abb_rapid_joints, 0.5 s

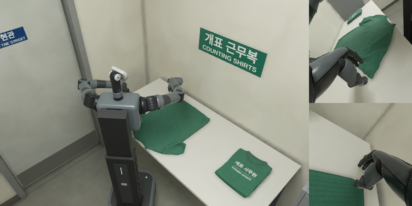R joints 52 53 -60 62 89 -40 -17, 710 -331 91, -2 1 -100, 89 46 -1, 45, tips 16 16 124, 26 77 125, 6 77 125, -15 77 121. L joints 69 48 -83 99 111 -50 -62, 482 21 99, 1 1 -100, 37 93 1, 45, tips 17 -16 123, 26 -77 125, 6 -77 124, -15 -78 121. Torso joints 731. Base. Camera -1264 -434 1668, 75 10 -65, 11 -99 -4
T_ROB_R: MoveAbsJ [52.2,53.2,-60.1,62.0,89.3,-40.1,-16.9], vmax, fine, tool0;
T_ROB_R: g_MoveTo 45.4;
T_ROB_R: Set_thumb [16.4,15.5,124.0];
T_ROB_R: Set_index [26.3,77.3,125.2];
T_ROB_R: Set_middle [5.6,77.5,125.0];
T_ROB_R: Set_ring [-15.3,77.4,120.6];
T_ROB_L: MoveAbsJ [68.6,48.4,-83.4,99.5,111.4,-49.9,-61.9], vmax, fine, tool0;
T_ROB_L: g_MoveTo 44.7;
T_ROB_L: Set_thumb [16.8,-16.2,123.4];
T_ROB_L: Set_index [26.3,-77.3,124.8];
T_ROB_L: Set_middle [5.6,-77.4,124.5];
T_ROB_L: Set_ring [-15.3,-77.7,121.0];
Set_torso [731.0];
Set_base [0.0,0.0,0.0];

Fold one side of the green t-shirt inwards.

T_ROB_R: MoveAbsJ [51.7,51.3,-59.0,58.5,91.5,-40.5,-22.3], vmax, fine, tool0;
T_ROB_R: g_MoveTo 45.1;
T_ROB_R: Set_thumb [16.5,16.4,124.1];
T_ROB_R: Set_index [25.8,77.4,125.2];
T_ROB_R: Set_middle [5.6,77.5,124.9];
T_ROB_R: Set_ring [-14.9,77.6,120.6];
T_ROB_L: MoveAbsJ [67.5,46.6,-83.3,97.1,111.5,-51.1,-65.1], vmax, fine, tool0;
T_ROB_L: g_MoveTo 44.6;
T_ROB_L: Set_thumb [16.8,-15.9,123.4];
T_ROB_L: Set_index [25.8,-77.4,124.8];
T_ROB_L: Set_middle [5.6,-77.4,124.4];
T_ROB_L: Set_ring [-14.8,-77.2,121.0];
